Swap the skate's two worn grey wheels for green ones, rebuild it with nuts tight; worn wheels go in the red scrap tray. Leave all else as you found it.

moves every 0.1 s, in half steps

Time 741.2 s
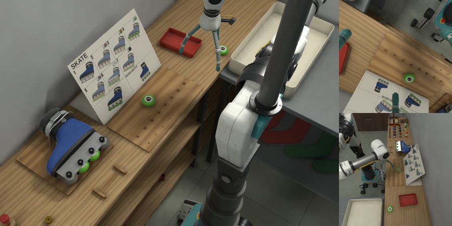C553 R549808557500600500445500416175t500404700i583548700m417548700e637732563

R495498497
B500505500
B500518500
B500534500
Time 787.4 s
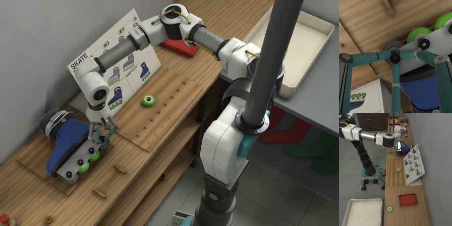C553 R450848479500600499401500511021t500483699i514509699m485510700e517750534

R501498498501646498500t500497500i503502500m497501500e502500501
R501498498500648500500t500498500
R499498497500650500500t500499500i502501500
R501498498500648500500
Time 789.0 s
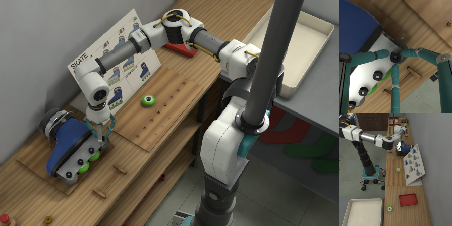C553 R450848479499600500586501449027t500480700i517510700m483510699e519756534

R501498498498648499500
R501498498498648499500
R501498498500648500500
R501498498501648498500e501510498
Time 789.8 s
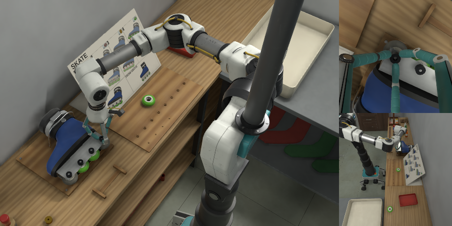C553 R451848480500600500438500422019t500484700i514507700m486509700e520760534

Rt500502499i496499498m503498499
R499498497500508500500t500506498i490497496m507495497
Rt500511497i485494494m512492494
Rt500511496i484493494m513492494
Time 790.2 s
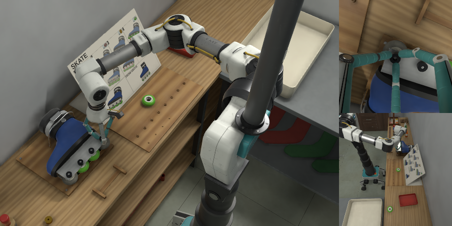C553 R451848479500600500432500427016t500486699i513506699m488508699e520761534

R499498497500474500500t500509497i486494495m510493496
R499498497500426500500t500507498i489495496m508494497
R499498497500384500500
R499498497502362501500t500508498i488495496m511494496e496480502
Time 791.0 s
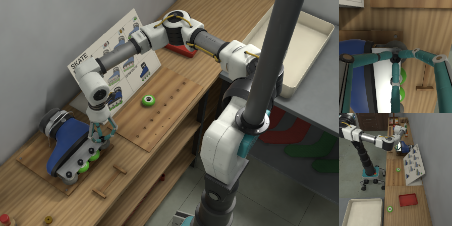C553 R451848480500600500554500416016t500486699i512506699m487508699e519757534

R499498495500354500500
R499496495500354500500
R501496494500354500500
R501498494500354500500
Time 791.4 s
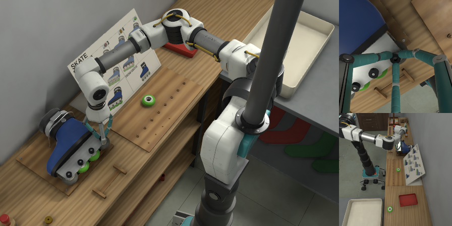C553 R450848480500600500599500488016t500486699i512506700m487508699e518755534

R501498494500354500500
R501498494500354500500
R501498494500354500500e499486502
R503498495500352500500
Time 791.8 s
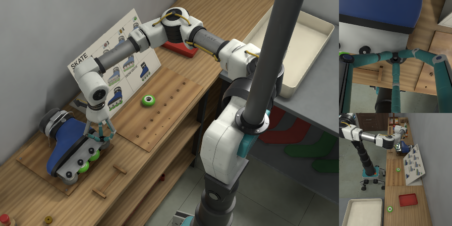C553 R450848480500600500573500569016t500486699i513505700m487509699e518754533

R503496495500352500500
R503498495500354500500
R502498497500354500500
R502498497500354500500
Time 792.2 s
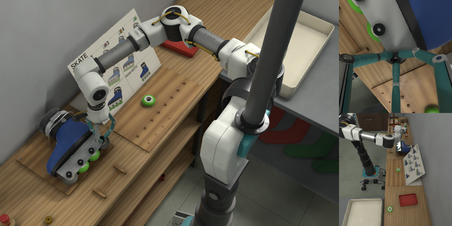C553 R450847479500600500493500600016t500487699i513506700m487509699e517752533

R502498497500354500500
R502498497500354500500
R501498498500354500500
R501496498500354500500m513493495
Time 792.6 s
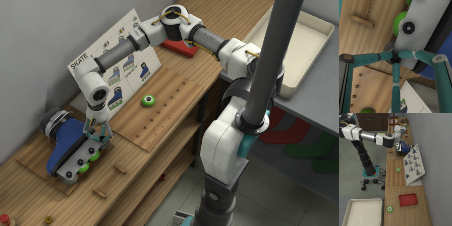C553 R451848479500600500419500559016t500487699i512506700m487509699e517751533

R501496498502354501500e501488503
R501498498502354501500
R501496498500380500500
R501490498500428500500
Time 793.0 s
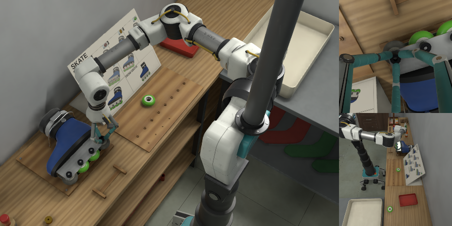C553 R451847479500600500402500483016t500487699i512506700m487509699e517749533

R499482497500470500500
R499480497t500508497i487495495m512494496
R500482496t500506498i489497496m510495497
hold
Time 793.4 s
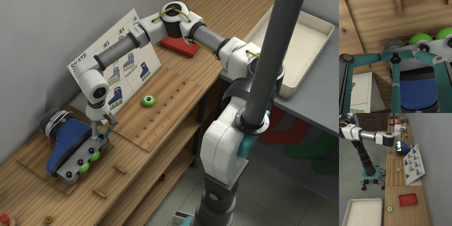C553 R450844479500600500403499476016t500487698i512507700m486509700e517748534

Rm511495496
R501498498i490495496
hold
hold
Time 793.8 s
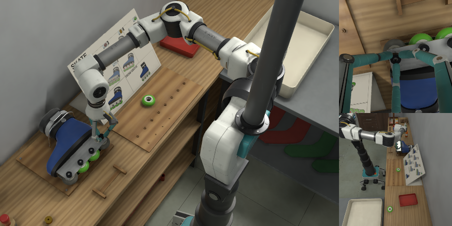C553 R451844479500600500403500476016t500487698i512507699m487510700e517748534

hold
R503486499500512500500
R507478504500526500500
R523476521500552500500
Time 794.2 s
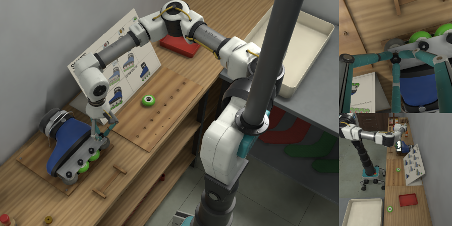C553 R451842480500600500401499485016t500487698i512507699m487510700e518747534

R541486541500574500500
R557494560500596500500
R566498568500608500500
R569498572499614497500i488495496m512495496e581494551
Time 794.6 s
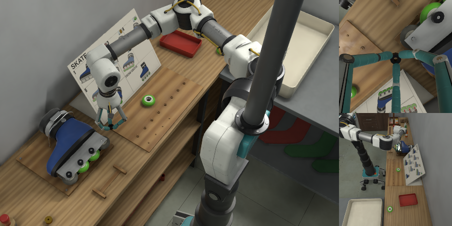C553 R461841490499600500409499541016t500487698i512507699m487510700e527746542

R569498572499614497500t500507497i487494495m514494495e583492548
R569498572501616498500t500508498i486494495m515493495
R570500570501616498500t500509497i485493494m515492494
R566504568501616498500
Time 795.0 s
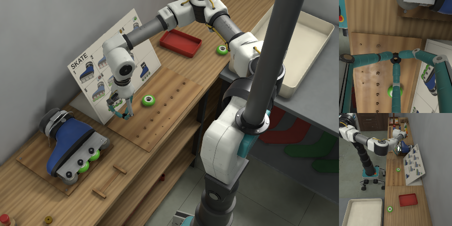C553 R472842504500600500456500590016t500487698i512507699m487510699e542745550

R561510562500616500500
R551524552500616500500m514493495
R540540538500616500500e548518513
R525562524501616498500
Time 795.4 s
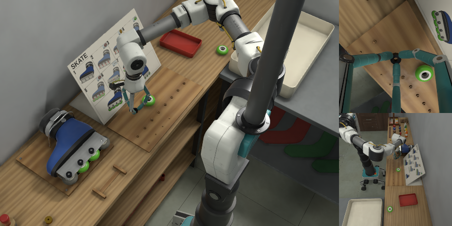C553 R481847513500600500524501597016t500488698i512507699m487510699e554747554

R513578513501614498500
R505586503500606500500
R503584499502594501500
R502570497502568501500
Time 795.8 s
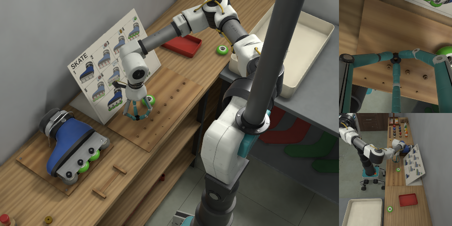C553 R482861514500600500576500565016t500488698i512507699m487510699e555754554

R500554496502540501500t500506498i488496496m511495496
R499530497500518500500t500502500i496498499m504498499
R499512497t500499500i501500500m499500500
Rt500499500i501500500m499501500
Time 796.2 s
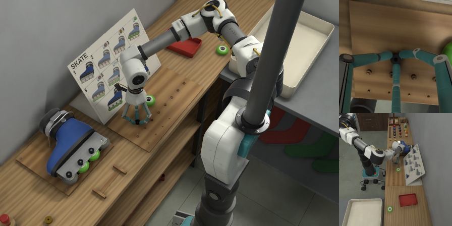C553 R482867514500600500584500555019t500486698i513507700m485511700e554759552

Rt500498500i501501500m499501500
Rt500498500i502501500m498501500
Rt500494500i506504500m496502500
Rt500494501m496501500
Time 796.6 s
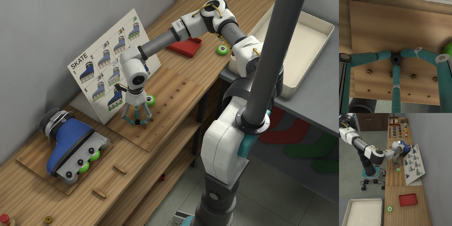C553 R482867514500600500584500555028t500481698i518510700m482513700e554759552

Rt500495501m497500500
Rt500497501
Rt500498500
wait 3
R501484498
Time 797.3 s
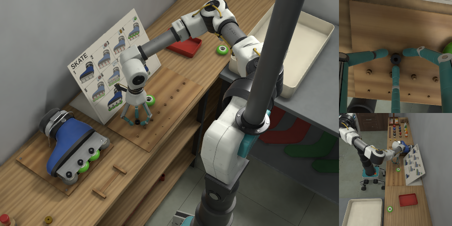C553 R482867514500600500583500555033t500477699i520511700m480512700e554759552

R501468498502506501500
R501448498502522501500
R502436497500542500500
R499416495500566500500e515466509
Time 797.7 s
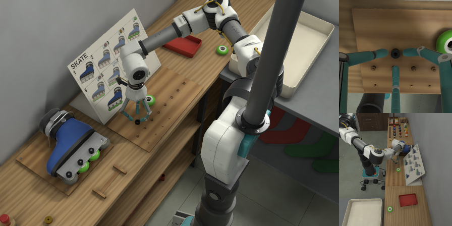C553 R482858514500600500591500541033t500477699i520511700m480512700e555756554

R495404490500588500500e511460509
R482406475500604500500e493466503
R467422457498614499500e468476495
R446448435498616499500
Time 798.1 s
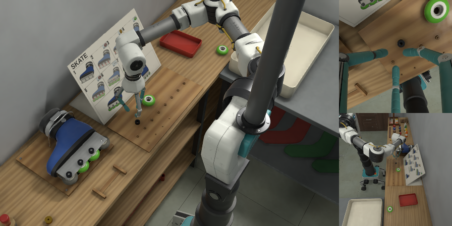C553 R479843510499600500598501481033t500477699i520511700m480512700e554750554

R428472417498618499500
R420488405501618498500
R415496397500618500500
R416498396500616500500
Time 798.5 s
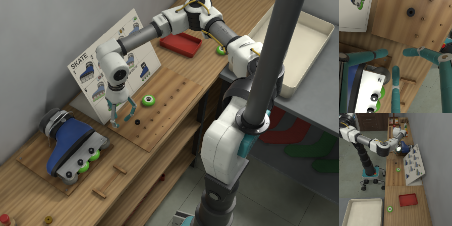C553 R465841494500600500562500422033t500477699i520511700m480512700e537752547

R416498396500616500500
R415496397500618500500
R416498398500616500500
R422498404501610503500
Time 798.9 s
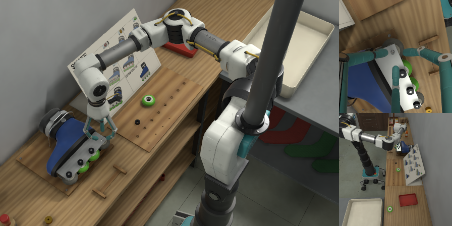C553 R450841476501600500497500400033t500477699i520511700m480512700e519756534

R432502415502598501500e432510431
R452508441501578503500
R474516466499556502500
R492516486499532502500
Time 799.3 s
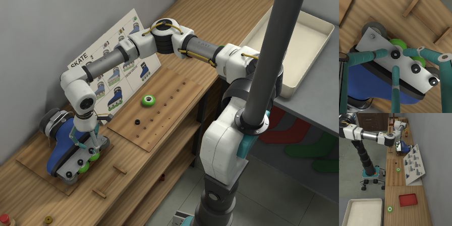C553 R442843467500600500454500411033t500477699i520511700m480512700e509758524

hold
hold
hold
R501506498500510500500
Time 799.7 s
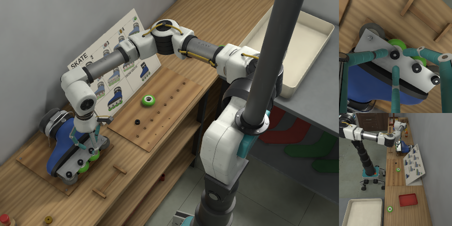C553 R442844466500600500451500413033t500477699i520511700m480512700e509759524

R500516500500522500500
R500524500500530500500
R501524498500530500500
R499516497500520500500
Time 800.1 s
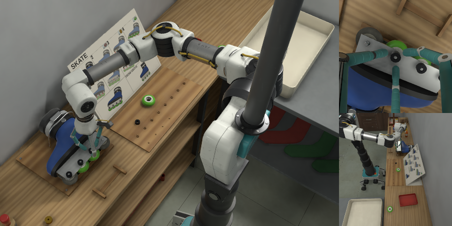C553 R442848467500600500437500422033t500477699i520511700m480512700e510761523

R499508497
hold
Rt500502500i497498499m503498499
Rt500504500i495497499m505496499
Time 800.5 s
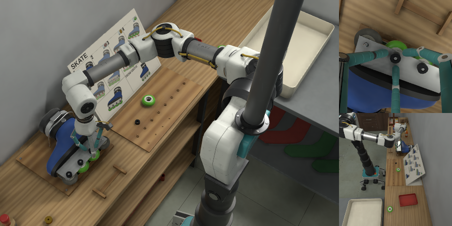C553 R442849467500600499435499424030t500478699i518510699m482511699e510762523

Rt500504500i495497500m504497500
Rt500504500i496498500m503498500
Rt500504500i496498500m504498500
Rt500504500i496498500m504498500
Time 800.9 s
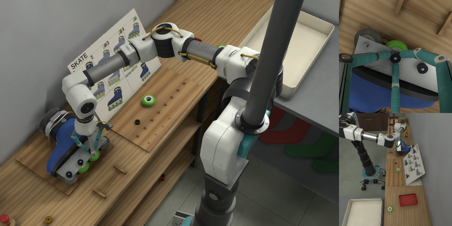C553 R442849467500600499435499424019t500484699i514508700m487508700e510762523

R501498498t500504500i500501500m504498500
Rt500503499i495497498m504497498
Rt500509497i487492495m512493495
Rt500511496i484490494m514491494
Ri485492494
hold
Rm514492494
Rt500509497
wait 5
R500498500
hold
hold
R501498498502486501500t500512496i482491493m517490493
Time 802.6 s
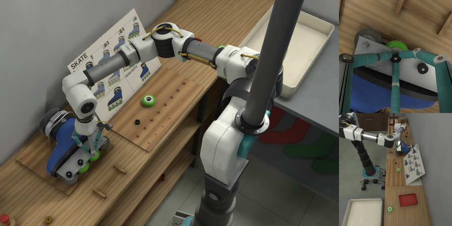C553 R442849467500600499436499423016t500486699i513507699m488507699e510762523

R501500498502468501500t500513495i480490492m519489492
R501500498503456499500t500514495i479489491m520489491
R500500500501454498500
R499500497501460498500t500511496i483489493m518492493
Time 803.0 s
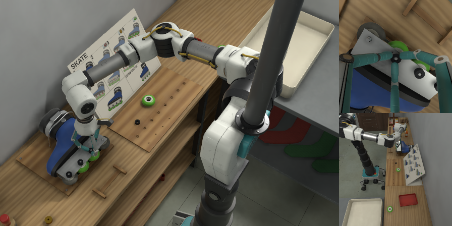C553 R442849467500600500456500410015t500487698i511510699m487505699e509761523

R501500498500468500500t500508498i487489495m515495495
R501498498500474500500t500509497i486487493m517496494
R501498498500476500500t500508498i488487494m516498495
R501500498500478500500i488486494m517498495
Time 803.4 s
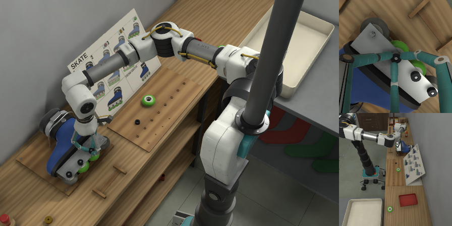C553 R442849467500600500471500404016t500487698i511510699m487505699e509761523

R502498497500478500500t500509497i486484493m519498494
R502498497500476500500t500511496i484482492m521497493
R502498497500476500500t500513496i483481491m524497492
R502498497500476500500i483480491m524498492
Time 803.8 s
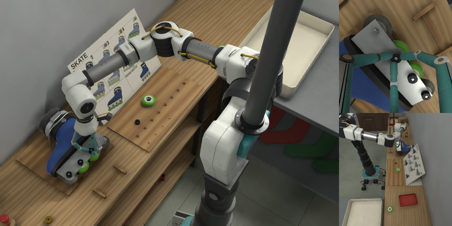C553 R442849467500600500485500401015t500487698i510511699m487503698e509760523

R502498497500476500500i485479491m525500492
R502498497502476501500i486478491m525501492
R502498497502476501500
R502498497500476500500i487476491m526503492
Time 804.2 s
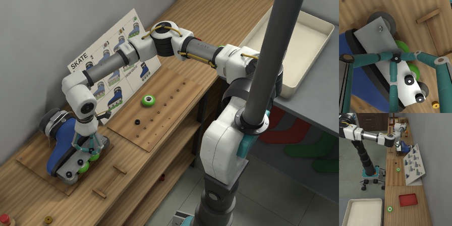C553 R442849467500600500498500400015t500487698i510512699m487503698e509760523

R502498497500476500500
R504498498500476500500i488474491m526504492
R504498498500476500500
R504498498500476500500
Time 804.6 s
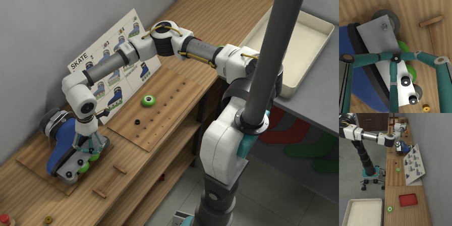C553 R442849467500600500512500401015t500487698i510511699m487503698e509760523

R504498498501476498500
R504498498501476498500
R504500498501476498500
R505500499500476500500i478486490m521495492
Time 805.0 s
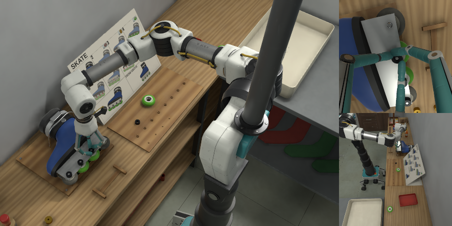C553 R441849467500600500526500403015t500488698i506488693m499517697e509759523

R507498497500476500500t500514495i481505496m512482494
R507498497500476500500m509479494
R507498497500478500500m509477494
R507500497500484500500m511476493
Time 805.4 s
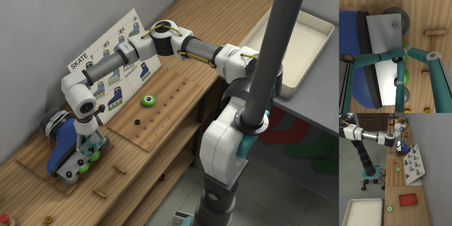C553 R441849467500600500539500408014t500488698i507489694m496515698e509759523

hold
Rt500515495m512477492
Rm512476491
Rm511474491
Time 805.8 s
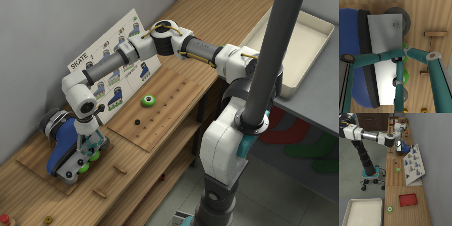C553 R441849467500600500541500409014t500488699i506489694m495514699e509759523

R504500498t500512496i489504498m512486494
R504498498t500504498i496502499m503494498
Rt500500499i500501500m500501500
Rt500499500i501501500m499501500
Rt500499500i502501500m499501500
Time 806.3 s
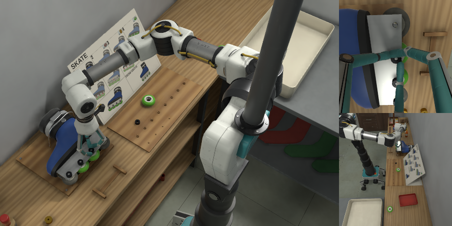C553 R442849467500600500541500409017t500486699i507489694m493516699e509759523

Rt500498500i503502501m499500500
Rt500495500i507506502m494501500
Rt500488500i514514504m488500500
Rt500492501i515520505m489498500
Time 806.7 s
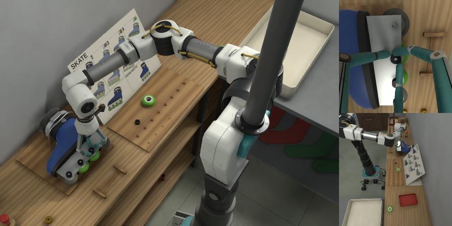C553 R442849467500600500541500409026t500479699i515496696m486516699e509759523

Ri509518503m493497500
Ri502508501m497498500
Ri499502500
Rm499499500
hold
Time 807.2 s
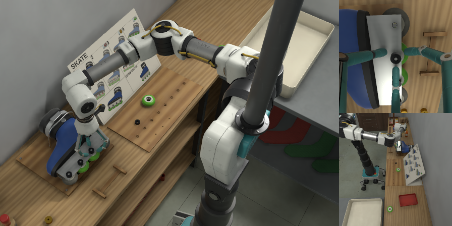C553 R442849467500600500541500409038t500475700i522512699m479513699e509759523

hold
R501496498500512500500
R501496498500526500500
R501498498500548500500
R500500496500566500500
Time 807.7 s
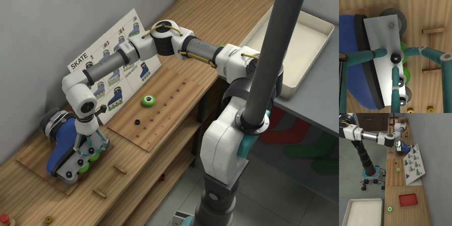C553 R442849467500600500528500404038t500475700i522512699m478512699e509759523

R500500496500586500500
R499498497500596500500
R501498498501594498500
R501498498501584498500
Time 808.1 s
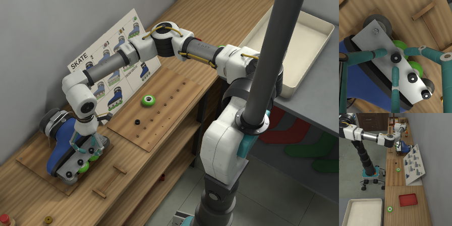C553 R442849467500600500476500403038t500475700i522512699m478512699e510761523

R502500497500566500500e500500500
R500498496502546501500t500503500i498500500m502499500
R501498498502526501500t500505500i496498500m504498500
Rt500505500m504498500
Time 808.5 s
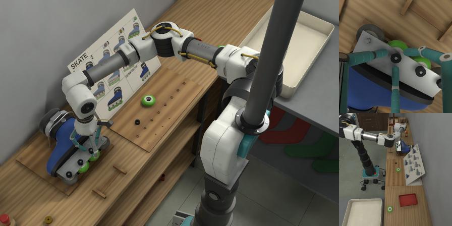C553 R442849467500600500446500416033t500478700i520512699m480511699e509761523

Rt500505500i497498500m504498500
Rt500505500i497498500m504498500
Rt500505500i497498500m504497500
Rt500505500i497498500m504497500
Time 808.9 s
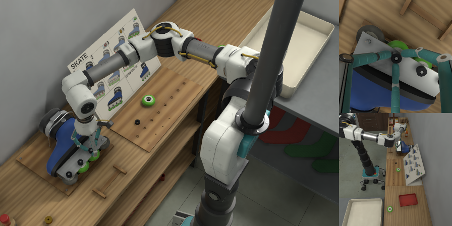C553 R442849467500600500445500417021t500485700i516509699m486509699e509761523

Rt500505500i497498500m504498500
Rt500500499i496498501m501500500
Rt500504498i497499499m504498498
Rt500510496i489494495m512493495
Rt500514496i486492494m515491494
Rt500512496
hold
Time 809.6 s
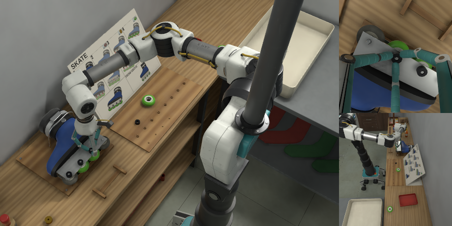C553 R442849467500600500445500417016t500488699i514508699m488507699e509761523

hold
R500498496500484500500
R500498496500468500500
R500500496500456500500
R500500496500454500500
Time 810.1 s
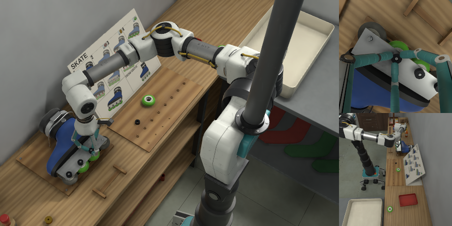C553 R442849467500600500458500409015t500488699i513509699m487506699e509760523

R500498496500460500500
R500498496500468500500t500513496i486489494m518493494
R500498496500474500500t500514495i484488493m520493493
R502498497500478500500t500516495i482487492m522492492
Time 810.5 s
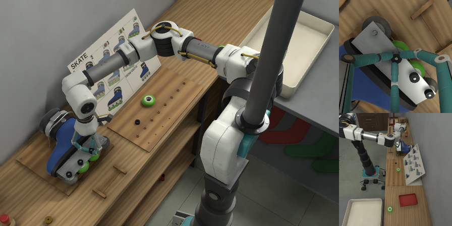C553 R442849467500600500478500402015t500488699i513508699m488506699e509760523

R502498497500478500500
R502498497500478500500i482487492
R502498497500476500500
R502498497500476500500
